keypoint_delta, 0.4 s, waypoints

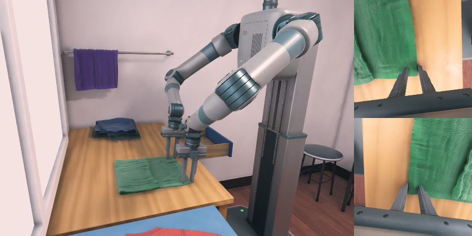R -18 561 1167, -8 100 -3, -95 -9 -30, 30. L 61 561 932, -8 100 -3, 95 9 30, 31. Base. Camera 1335, 1 28 96, 100 -3 0

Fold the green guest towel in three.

R499503500484500494503500500 L498503498483500496504500502 B500500500
